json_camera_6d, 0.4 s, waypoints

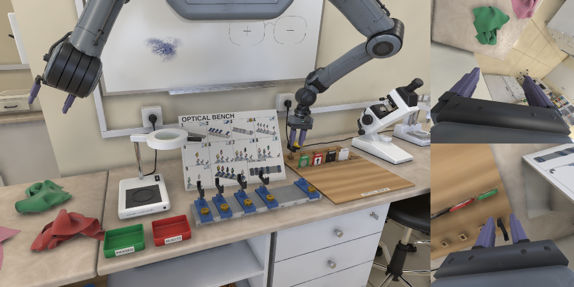R 363 -3 1161, -8 93 36, -99 -3 -15, 33. L -579 -136 900, -55 80 24, -66 -23 -72, 94. Base. Camera 562, -2 -92 -39
{"right": {"position": [0.363, -0.003, 1.161], "rotation": [0.129, 0.365, -0.922, -0.988, -0.028, -0.150], "gripper": 0.033}, "left": {"position": [-0.579, -0.136, 0.900], "rotation": [0.519, 0.555, -0.650, -0.655, -0.230, -0.719], "gripper": 0.094}, "base": [0.000, 0.000, 0.000]}

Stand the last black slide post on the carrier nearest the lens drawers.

{"right": {"position": [0.360, -0.020, 1.202], "rotation": [0.300, 0.363, -0.882, -0.954, 0.126, -0.272], "gripper": 0.032}, "left": {"position": [-0.579, -0.136, 0.900], "rotation": [0.519, 0.555, -0.650, -0.656, -0.229, -0.719], "gripper": 0.094}, "base": [0.000, 0.000, 0.000]}
